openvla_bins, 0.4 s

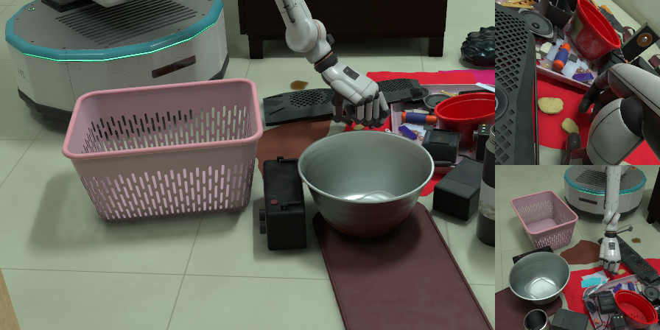R 301 -100 1976, 10 85 51, 88 17 -45, 23, tips 23 35 155, 24 97 157, 8 62 105, -14 57 94, -31 56 85. Camera 999, -7 -84 -53

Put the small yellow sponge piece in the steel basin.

128 134 132 128 128 128 43 128 128 128 128 128 128 128 128 128 128 128 128 128 128 128
